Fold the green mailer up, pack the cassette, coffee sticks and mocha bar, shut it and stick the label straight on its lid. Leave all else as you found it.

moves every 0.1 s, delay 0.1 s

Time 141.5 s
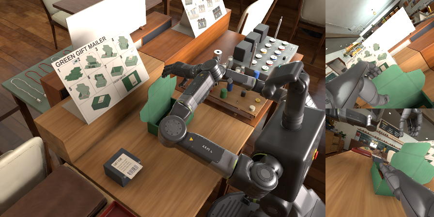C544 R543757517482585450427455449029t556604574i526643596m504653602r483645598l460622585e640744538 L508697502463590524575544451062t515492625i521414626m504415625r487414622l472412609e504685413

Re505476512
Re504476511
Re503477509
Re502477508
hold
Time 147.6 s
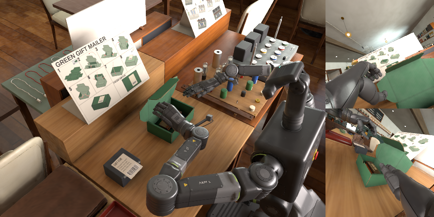C544 R546753526469591471409463482029t556604574i526643596m504653602r483645598l460623585e660717545 L494717467454560565556577468042t515482624i521424625m504425625r488424622l473422609e496697357

R502491513506526498500 L463508496501500494500
R501491514507528497500 L461510500501501494500
R499490516508531497500 L457512504501502493500
R496489518508534497500 L451514506501502493500e500503499
R490489521508534498500 L445516508502503492500e498502505
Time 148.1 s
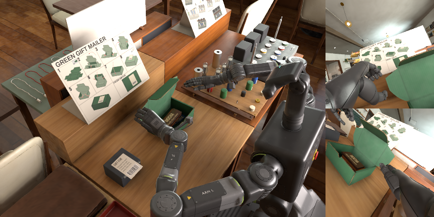C544 R547748534466594497408467522029t556604574i526643596m504653602r483645598l460623585e663712545 L475722465462564566564570469042t515482624i521424625m504425625r488424622l473422609e499699347

R481491521507531498500 L446516509502503493500
R468493521505520498500 L464511506501502495500
R462497517503509498500e453504503 L486504502
R473499510
R490500503501501500500
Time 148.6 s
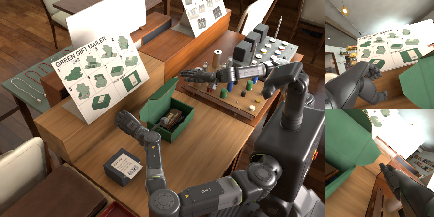C544 R535745544472594519423466554029t556604574i526643596m504653602r483645598l460623585e644716548 L455728468471567569570564468042t515482624i521424625m504425625r488424622l473422609e498701350

R500500500
R501500500
hold
hold
hold
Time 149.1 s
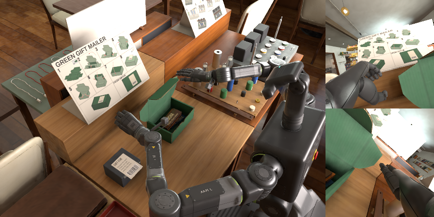C544 R533745545472594520423466554029t556604574i526643596m504653602r483645598l460623585e641716548 L456728468470566569570564468042t515482624i521424625m504425625r488424622l473422609e498700350

R501500501 L502499501
hold
hold
hold
R499499498 L501499502
R486499494500501500500 L502499517500501500500
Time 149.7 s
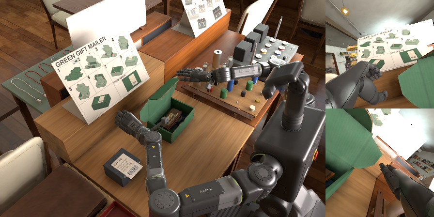C544 R533745546472594520423466554029t556604574i526643596m504653602r483645598l460623585e641716548 L456728468470566569570564468042t515482624i521424625m504425625r488424622l473422609e498701350

R474499488500502500500 L504499531500502500500
R477499483 L509500530
R491499481500500500500 L514500517e496498516
R506498481 L520498503e499498503
R514498480500498500500 L523497496e501498497
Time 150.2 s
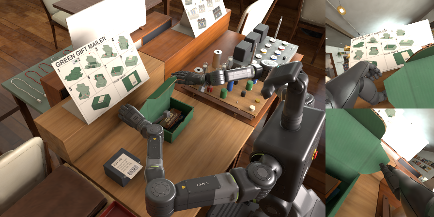C544 R525746539472594520424466555029t556604574i526643596m504653602r483645598l460623585e631718547 L459729479472567569569564466042t515482624i521424625m504425625r488424622l473422609e495701359

R516499482500498500500 L523498494e501501495
R515500481500498500500 L522499495e501500496
R513501480500497500500i503500501 L522501497t503501501e500501499
R511499478i504500501 L523500500
R509500476501496499500i504499501 L525500503t507501501
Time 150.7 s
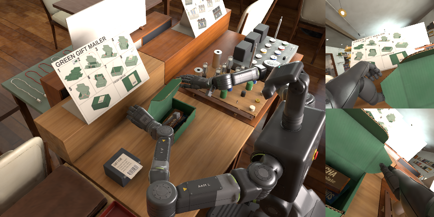C544 R532745532471594519423465554029t556604574i521644596m504653602r483645598l460623585e635718547 L469728476471566569569564467042t510482624i521424625m504425625r488424622l473422609e496700357

R506501474501495499500i507500501 L525500506t508501501
R502502474i508500500 L524501509t508501500
R500501475500496499500i507499501e488499499 L522501511t506501500
R499500483i507499501 L515500508t504500500
R500499492
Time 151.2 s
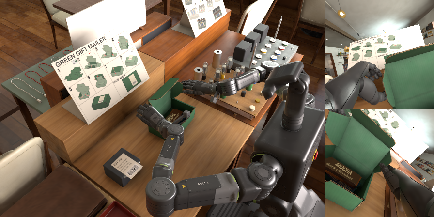C544 R534746520470594518421465550029t556604574i527644596m504653602r483645598l460623585e632720547 L480728479472566569569564466043t516483624i521424625m504425625r488424622l473422609e495701360

R501499497501499499500i504498501
Ri502499501
Ri501498501
Ri500499501 Lt502500500
L501497501501500502500
R500498500500499500500i499499501 L502488503504498510500e499502507
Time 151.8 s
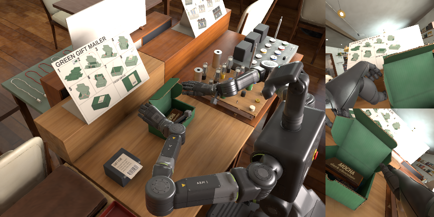C544 R534746519471594518420466550028t556604574i530642598m504653602r483645598l460623585e631719547 L480729480472566569569564466043t516482624i521424625m504425625r488424622l473422609e495701362

R499497500500498500500i499499501 L503477505508497519500e498504511
R499496500i499499501 L504471506510505520500t502499500e500504501
R499495499500498500500i499500501 L503472507509516516500e502503487
R499494498500498500500 L499479506503525507500
R499495498i501501499 L499488506497530499500t502499500
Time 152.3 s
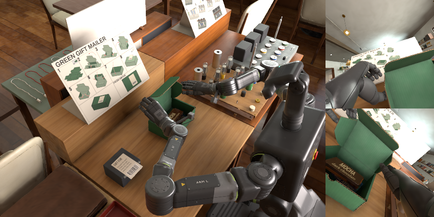C544 R534745520470594517419466548028t556604574i526641599m504653602r483645598l460623585e632718547 L481719482463551578550582471043t515483624i521424625m504425625r488424622l473422609e495702361

R499496498i501502498 L499494506492531493500
R498497497501499500500i502502497 L500497506490531491500
R498497496i502503496 L501499506489530490500t502498500
R498497496i503503496 L502502506490526491500
R499497497 L503505504494517494500
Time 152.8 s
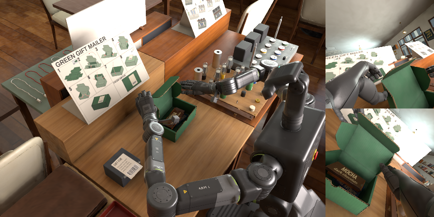C544 R533744519470594517419466547028t556604574i525641599m504653602r483645598l460623585e630718547 L481716486507561579534573441044t515483624i521424625m504425625r488424622l473422609e496702356

R499497498500497499500i504502497 L503508502
R503495505499486496500i504502497 L503507500
R508492514498475493500i504502498
R511489522498468491500i505503497
R509488523498466491500i505502498 L502500501500500500500i500501500
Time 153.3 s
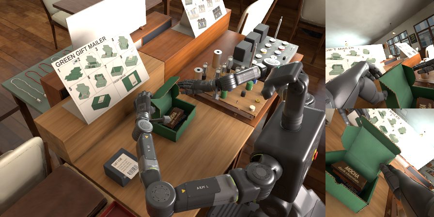C544 R533742520473596511411471534029t556604574i525643596m504653602r483645598l460623585e636715548 L482719486522564574529568432043t515482624i521423625m504425625r488424622l473422609e495705359

R506486522499465490500i505501499
R506485520500465490500
R505484518502465490500 Li500501500
R503484517503465490500
R499483516503465490500
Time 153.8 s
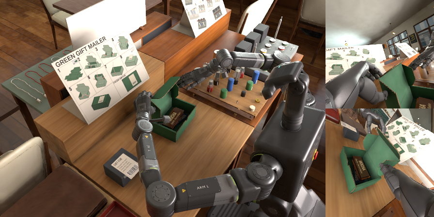C544 R537736530487599499403487481029t556604574i529645596m504653602r483645598l460623585e642708549 L482719486522564573529568432043t516482624i521424625m504425625r488424622l473422609e495705359

R497484515502467490500i501500500 Lt501498500i500501500
R497489508502477493500i498499501m502502498
R499495502i497499501
Ri497499501 Lt500498500i500502500
Rm502503497
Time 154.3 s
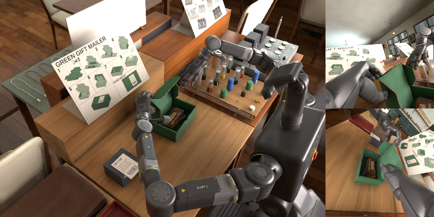C544 R536731536500600500418500442029t556604574i528644596m503652604r483645598l460623585e628705547 L482719487522564573529568432043t516482624i521424625m504425625r488424622l473422609e495705359

Rm502503497
Rm502503496 Li500501500
Rm502503496 L501501500
hold
L502501500
